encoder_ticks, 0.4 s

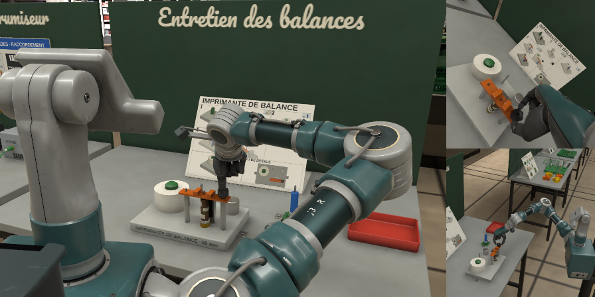R joints 122 45 -110 105 81 -66 60, 582 -118 148, 0 1 -100, 100 5 0, 18, tips 16 24 124, 15 69 126, 7 45 62, -10 41 56, -22 41 51. Torso joints 560. Base. Camera -319 -221 572, 94 11 -33, 11 -99 0
3436,2558,794,3243,2966,1297,2733,18,16,24,124,15,69,126,7,45,62,-10,41,56,-22,41,51,560,0,0,2048

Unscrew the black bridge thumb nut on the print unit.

3458,2371,741,3144,2997,995,3293,13,15,28,124,15,66,126,6,44,74,-10,40,66,-21,39,59,559,0,0,2048
